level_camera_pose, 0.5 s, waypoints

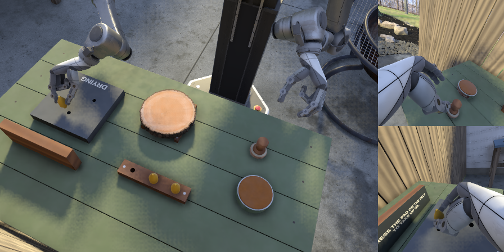R -369 710 534, -15 70 -70, -98 0 21, 8, tips 16 34 133, 17 69 135, 7 48 68, -11 46 60. L 317 617 465, -52 70 -49, -69 0 73, 52, tips 13 -17 134, 26 -85 136, 7 -85 135, -11 -43 71. Base. Camera 791, 4 85 53, 100 -4 0
R408678384485570430402500521008t500500500i500500500m500500500r500500500 L579654366448570451431500573052t500500500i500500500m500500500r500500500 B500500500

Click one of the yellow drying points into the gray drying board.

R410683381485570430402500521000t506540480i507459478r500499500 Lt500501500i500500499 B499500500
